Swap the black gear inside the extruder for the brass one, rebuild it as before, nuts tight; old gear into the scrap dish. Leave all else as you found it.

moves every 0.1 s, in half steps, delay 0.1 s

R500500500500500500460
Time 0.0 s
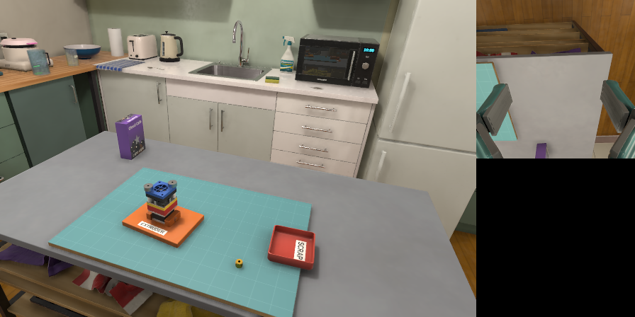C528 R358564372500600500405500531096e367514349

R507500501500502500460
R520500503500506500460
R543498508500514500500
R570498514500524500460
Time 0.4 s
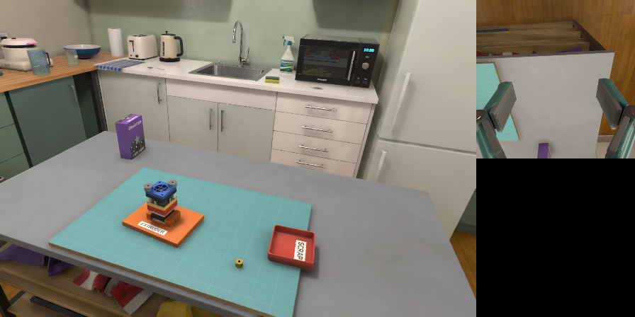C528 R361564372500600500406500534077e370514350

R596498518500534500460
R621498522500540500473
R635498525500544500500
R642496526500548500500
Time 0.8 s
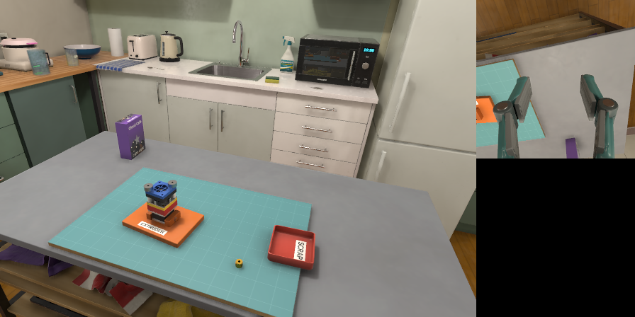C528 R376564375500600500413500550054e380514352

R645496526500548500500
R645496526501548499500
R645496526500548497500
R645498526500548497500
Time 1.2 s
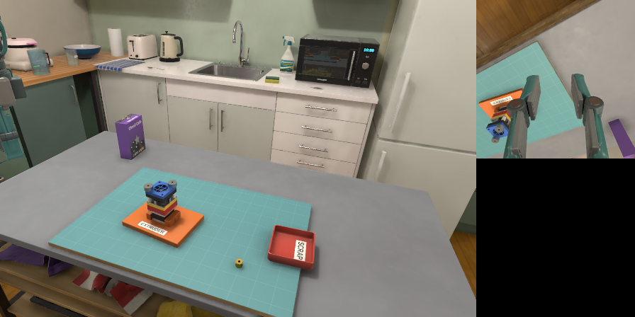C528 R402563380499600500432500573036e404513356

R645498526499550499500
R645498526500550500500
R643496527500548500500
R643496527501548499500
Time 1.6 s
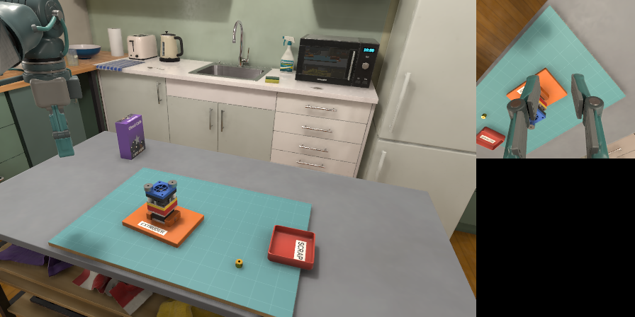C528 R422563384499600500452500588036e419513359

R636496526500546497500
R623498522500542497500
R601498517501534499500
R572500512500524500500
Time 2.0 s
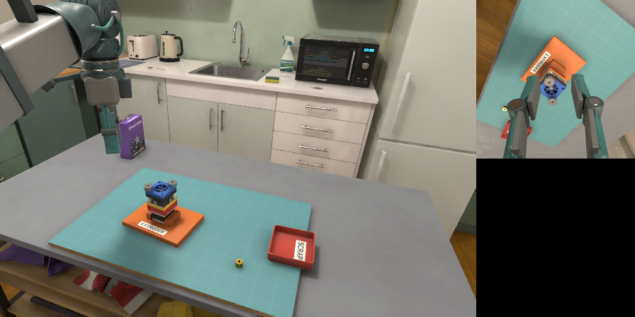C528 R446562388500600500477500597036e441512364

R545500508500514500500
R523500505500508500500
R511500503
hold
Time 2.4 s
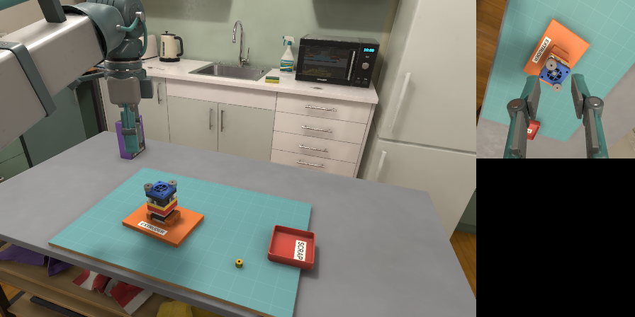C528 R451562389499600500484500599036e447512366

hold
hold
R507504498499518499500
R515512496499540499500
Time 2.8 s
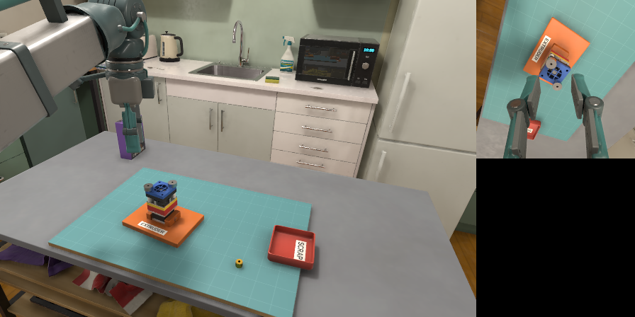C528 R452562389500600500486500599036e447512366

R520528494500570500500
R521542493500596500500
R517550494500616500500
R513550496500630500500
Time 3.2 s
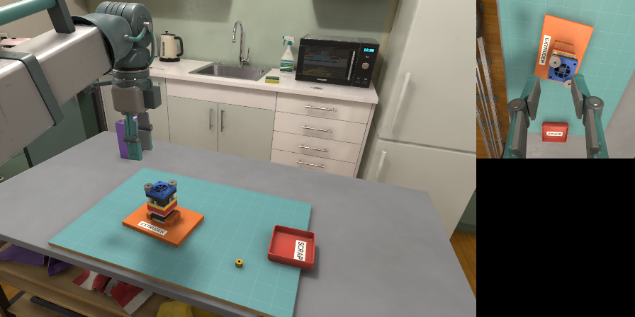C528 R455567388500600500524500597036e449515365

R508552497500634500500
R506552497500630500500
R503544500500606500500
R503534500501578499500
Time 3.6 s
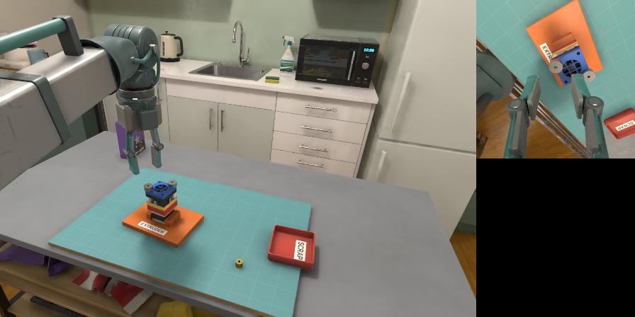C528 R456576388500600500586500551036e450524364

R500522500501548499500
R500512500500528500500
hold
hold
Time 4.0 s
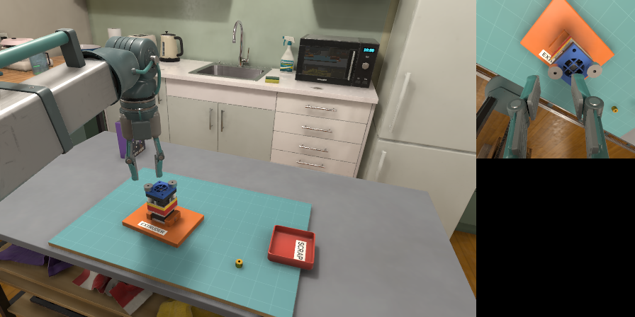C528 R456579388500600500595500532036e450526364

hold
hold
R500508500500510500500
R500516500500520500500
R499528499500536500500
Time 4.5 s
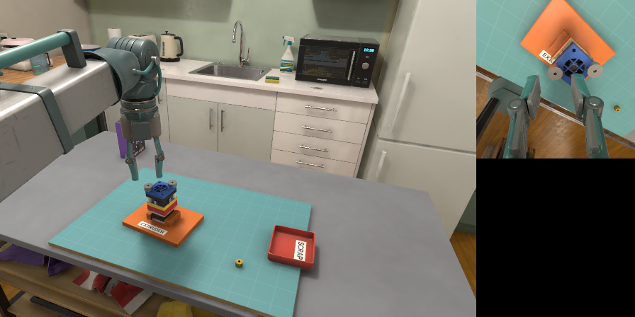C528 R456579388500600500596500530036e450526364

R499536499500546500500
R499536499500546500500
R500530500500540500500
R500520500500526500500
